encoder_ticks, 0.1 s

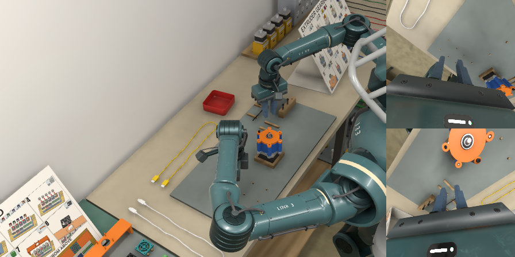R joints 104 22 -100 89 -77 85 89, 477 -59 137, 0 0 -100, 40 92 0, 20. L joints 116 65 -108 121 -78 89 -90, 376 265 144, 0 0 -100, 57 -82 0, 29. Torso joints 379. Base. Camera -209 940 1193, 54 -50 -68, -74 -66 -10
3234,2295,910,3064,1176,3020,3065,20,3363,2783,820,3430,1161,3059,1023,29,379,0,0,2048

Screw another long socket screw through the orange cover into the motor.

3210,2349,924,3080,1148,3031,2721,20,3363,2783,820,3430,1161,3059,1023,29,379,0,0,2048
